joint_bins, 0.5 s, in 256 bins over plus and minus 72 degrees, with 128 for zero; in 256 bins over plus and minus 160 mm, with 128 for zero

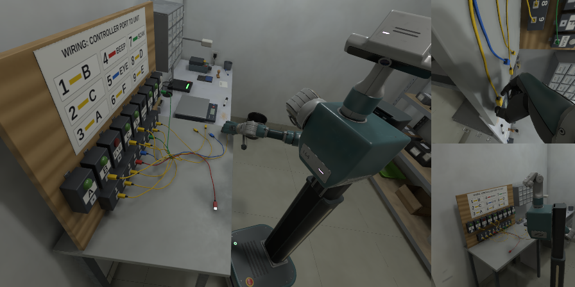R joints -47 6 45 116 -8 -37 -8, 121 -577 795, -26 -69 -67, 93 -36 1, 16, tips 15 25 124, 15 69 126, 6 44 74, -10 40 66, -21 39 60. Torso joints 731. Base. Camera 610 337 1562, -32 -69 -65, -94 30 15

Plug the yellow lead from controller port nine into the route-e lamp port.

128 128 128 128 128 128 128 5 128 132 128 129 121 128 128 128 128 128 128 128 128 128 128 128 128 128 128
